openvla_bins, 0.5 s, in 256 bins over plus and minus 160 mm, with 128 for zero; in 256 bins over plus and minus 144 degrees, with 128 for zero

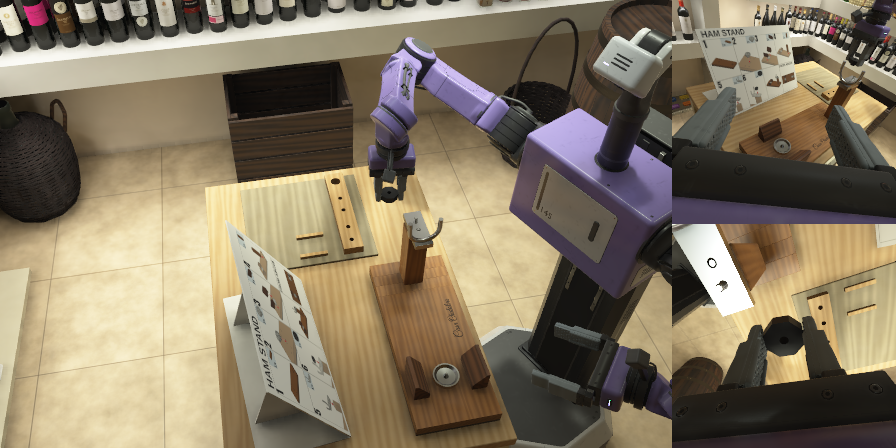R 117 -68 1495, 1 68 73, -100 5 -3, 38. L 354 215 1116, -83 -25 50, 53 -64 56, 94. Camera 1311, -1 -68 -73

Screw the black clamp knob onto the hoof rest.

161 153 115 128 120 120 4 128 128 128 128 128 128 255
